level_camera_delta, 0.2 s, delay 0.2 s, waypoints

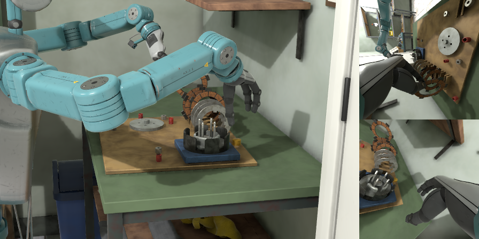R 152 404 1381, 11 99 13, 60 -17 78, 70, tips 15 4 124, 21 89 125, 4 89 125. L -6 398 1808, 69 72 1, 6 -6 100, 0, tips 15 -39 124, 17 -52 126, 6 -44 64. Base. Camera 561, 0 29 96, 100 -1 0

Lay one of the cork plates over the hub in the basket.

R500500500500500500501t500499500i500500500m500500500 L489453480520520482500t501490496i501511496m500499498 B500500500
